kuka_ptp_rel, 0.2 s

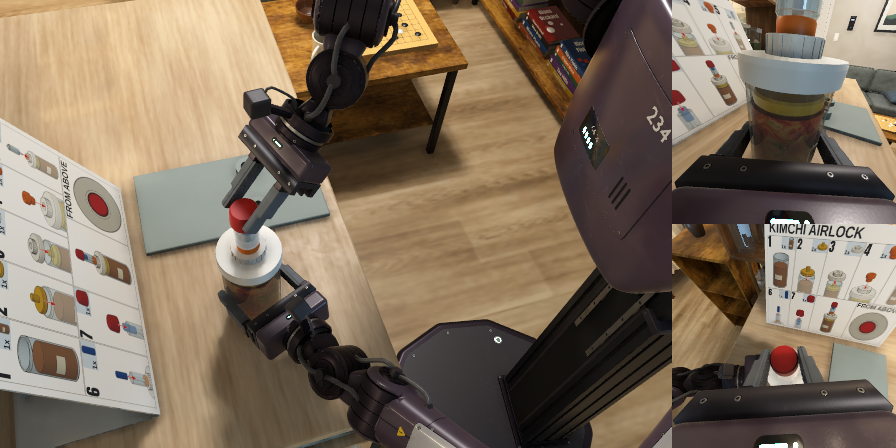R joints 97 48 -98 119 -50 -23 -57, 539 -60 249, 58 36 -73, 52 -85 0, 38. L joints 33 32 -76 84 6 8 -137, 538 -63 59, 54 -82 -20, -83 -55 0, 85. Torso joints 803. Base. Camera 513 390 884, -12 -55 -83, -99 12 6

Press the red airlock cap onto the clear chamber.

R: PTP_REL {A1 0.41, A2 -0.41, A3 -0.87, A4 -0.59, A5 0.45, A6 0.67, A7 0.25}
R: GRIP(28.8)
L: PTP_REL {A1 0.22, A2 0.19, A3 0.13, A4 0.41, A5 -0.27, A6 -0.30, A7 0.22}
L: GRIP(76.0)
SET_torso({t1 -3.4})
